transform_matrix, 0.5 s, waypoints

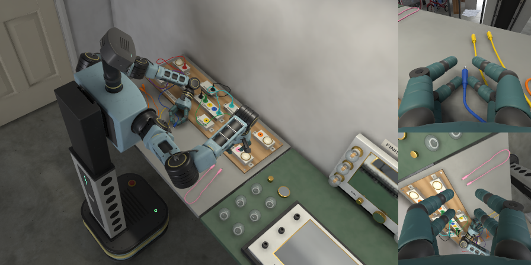R 309 -440 303, 5 13 -99, -92 40 0, 31, tips 19 -24 131, 19 24 131, -19 24 131, -19 -24 131. L 356 -24 27, -83 -39 -40, -43 90 1, 22, tips 19 19 131, 19 -19 131, -19 -11 129, -19 12 130. Base. Camera -440 -940 1500, 45 42 -79, 74 -66 7
right matrix: -0.398 -0.916 0.051 0.309 -0.907 0.401 0.125 -0.440 -0.135 0.003 -0.991 0.303; gripper: 0.031; thumb: 0.019 -0.024 0.131; index: 0.019 0.024 0.131; middle: -0.019 0.024 0.131; ring: -0.019 -0.024 0.131
left matrix: -0.362 -0.431 -0.827 0.356 -0.179 0.902 -0.392 -0.024 0.915 0.006 -0.404 0.027; gripper: 0.022; thumb: 0.019 0.019 0.131; index: 0.019 -0.019 0.131; middle: -0.019 -0.011 0.129; ring: -0.019 0.012 0.130
base: 0.000 0.000 0.000

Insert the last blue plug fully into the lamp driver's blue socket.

right matrix: -0.398 -0.916 0.051 0.310 -0.907 0.401 0.126 -0.440 -0.136 0.004 -0.991 0.303; middle: -0.019 0.024 0.130
left matrix: -0.693 -0.226 -0.685 0.385 -0.165 0.974 -0.154 -0.033 0.702 0.006 -0.712 0.118; thumb: 0.019 0.018 0.131; middle: -0.019 0.003 0.122; ring: -0.020 -0.003 0.123
